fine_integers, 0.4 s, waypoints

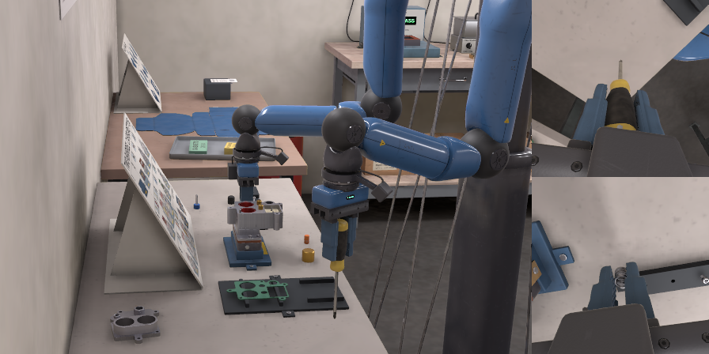R 329 -372 55, 0 0 -100, -31 -95 0, 14. L 420 215 177, 0 0 -100, -98 -20 0, 29. Base. Camera 1160 1408 746, -42 -86 -30, -90 44 2
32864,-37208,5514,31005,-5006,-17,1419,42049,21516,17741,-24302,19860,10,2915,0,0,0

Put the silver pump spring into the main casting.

33242,-29602,12514,31021,-4866,-96,1142,41980,21562,17794,-24302,19861,-2,0,-7,-16,-2
